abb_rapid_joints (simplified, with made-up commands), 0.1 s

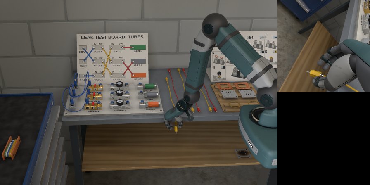R joints 46 48 126 -24 -36, 355 -319 772, -27 -23 -93, 93 -29 -20, 27, tips 15 26 124, 24 68 126, 6 67 126. Torso joints 661. Base. Camera 626 1038 1797, -5 -85 -52, -100 6 0
MoveAbsJ [46.1,48.0,126.2,-24.0,-36.1], v10, fine, tool0;
g_MoveTo 26.8;
Set_thumb [14.8,25.9,124.0];
Set_index [24.3,67.9,125.8];
Set_middle [6.5,67.4,125.8];
Set_torso [660.6];
Set_base [0.0,0.0,0.0];

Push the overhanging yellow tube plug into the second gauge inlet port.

MoveAbsJ [46.9,50.5,125.3,-25.8,-36.3], v150, fine, tool0;
g_MoveTo 26.9;
Set_thumb [14.9,26.4,124.9];
Set_middle [6.5,68.3,125.7];
